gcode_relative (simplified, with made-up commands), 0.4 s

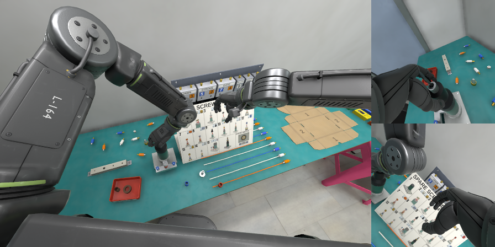R 462 -101 331, 0 0 -100, 86 50 0, 40, tips 12 13 105, 20 66 105, 5 65 105, -8 34 56, -18 33 50. L 423 140 196, 19 15 -97, 63 -78 0, 42, tips 13 -12 104, 20 -66 106, 6 -66 105, -9 -34 56, -18 -33 50. Base. Head 4 52. Camera 129 4 698, 61 5 -79, 8 -100 0

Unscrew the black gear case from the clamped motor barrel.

T1 G91 G1 X0.0 Y0.0 Z0.0 A0.0 B0.0 C0.0 S39.8
T2 G91 G1 X0.1 Y0.0 Z0.3 A0.1 B0.1 C9.0 S18.2
T2 M100 (thumb) 0.1 -4.3 0.0
T2 M100 (index) 0.0 5.5 0.0
T2 M100 (middle) -0.5 2.9 0.1
